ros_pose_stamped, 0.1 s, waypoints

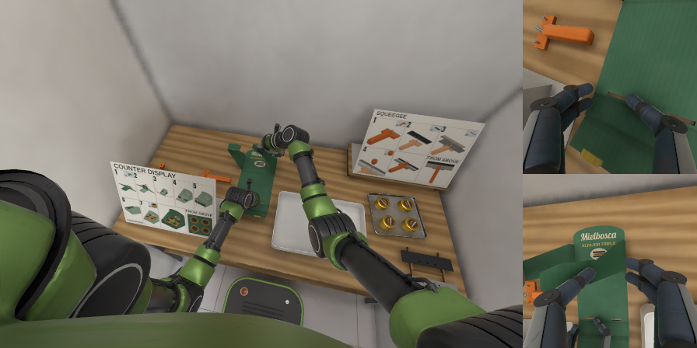R 685 97 169, 37 11 -92, 6 -99 -9, 41, tips 0 -30 146, 12 29 147, -12 29 146. L 495 193 32, 35 43 -83, 24 -90 -36, 46, tips 0 32 146, 12 -32 147, -12 -32 147. Base. Head 12 58. Camera 99 15 922, 52 11 -85, 21 -98 0
right_pose: {position: {x: 0.6849, y: 0.0967, z: 0.1692}, orientation: {x: -0.980, y: -0.021, z: -0.188, w: 0.052}}
right_gripper: {position: 0.0414}
right_thumb: {thumb_x: 0.0000, thumb_y: -0.0297, thumb_z: 0.1456}
right_index: {index_x: 0.0115, index_y: 0.0288, index_z: 0.1465}
right_middle: {middle_x: -0.0115, middle_y: 0.0288, middle_z: 0.1465}
left_pose: {position: {x: 0.4952, y: 0.1925, z: 0.0315}, orientation: {x: -0.953, y: -0.084, z: -0.203, w: 0.208}}
left_gripper: {position: 0.0463}
left_thumb: {thumb_x: 0.0000, thumb_y: 0.0316, thumb_z: 0.1458}
left_index: {index_x: 0.0115, index_y: -0.0319, index_z: 0.1466}
left_middle: {middle_x: -0.0115, middle_y: -0.0317, middle_z: 0.1468}
base: {forward: 0.0000, left: 0.0000, turn_left: 0.000}
head: {pan: 0.207, tilt: 1.011}

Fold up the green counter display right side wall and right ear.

right_pose: {position: {x: 0.6868, y: 0.0900, z: 0.1931}, orientation: {x: -0.981, y: -0.020, z: -0.191, w: 0.041}}
right_gripper: {position: 0.0343}
right_thumb: {thumb_x: 0.0000, thumb_y: -0.0222, thumb_z: 0.1443}
right_index: {index_x: 0.0115, index_y: 0.0293, index_z: 0.1466}
right_middle: {middle_x: -0.0115, middle_y: 0.0292, middle_z: 0.1465}
left_pose: {position: {x: 0.4931, y: 0.1941, z: 0.0257}, orientation: {x: -0.954, y: -0.077, z: -0.195, w: 0.212}}
left_gripper: {position: 0.0543}
left_thumb: {thumb_x: 0.0000, thumb_y: 0.0384, thumb_z: 0.1472}
left_index: {index_x: 0.0115, index_y: -0.0319, index_z: 0.1465}
left_middle: {middle_x: -0.0115, middle_y: -0.0319, middle_z: 0.1468}
base: {forward: 0.0000, left: 0.0001, turn_left: 0.001}
head: {pan: 0.197, tilt: 1.012}
